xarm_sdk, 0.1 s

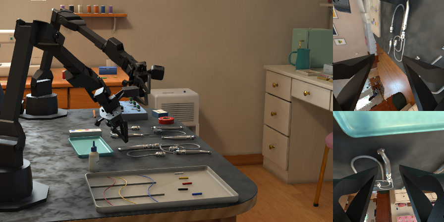R 371 -86 806, 47 13 -87, -20 98 4, 39. L 457 56 908, 31 -81 -49, -9 49 -87, 50. Camera 289 -1803 1258, 12 97 -21, 99 -12 1
right.set_servo_cartesian([371.0, -85.6, 806.0, 177.5, 29.2, -169.6])
right.set_gripper_position(502)
left.set_servo_cartesian([456.9, 55.7, 908.2, -119.7, 4.7, -161.8])
left.set_gripper_position(644)

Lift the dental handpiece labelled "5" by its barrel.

right.set_servo_cartesian([373.9, -85.1, 804.1, 177.5, 29.3, -169.6])
right.set_gripper_position(398)
left.set_servo_cartesian([456.6, 55.9, 908.2, -119.7, 4.8, -161.9])
